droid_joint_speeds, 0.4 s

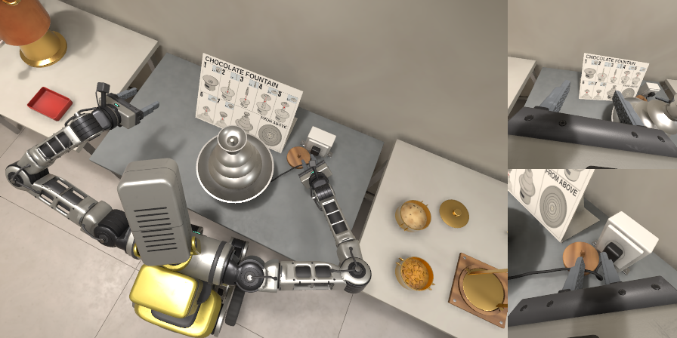R joints 105 77 -122 109 -108 17 -11, 537 -309 92, 76 36 -54, 62 -67 42, 30. L joints 142 72 -94 120 91 -70 -141, 435 247 420, 85 -24 -47, -27 -96 0, 78. Torso joints 226. Base. Camera 4 -233 1263, 34 10 -93, 30 -95 1

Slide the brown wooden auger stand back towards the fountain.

[0.05, -0.17, 0.07, -0.14, 0.67, 0.44, 0.05, 0.72, 0.00, 0.00, 0.00, 0.00, 0.00, 0.00, 0.00, 0.29, 0.000, 0.000, 0.000, 0.000]
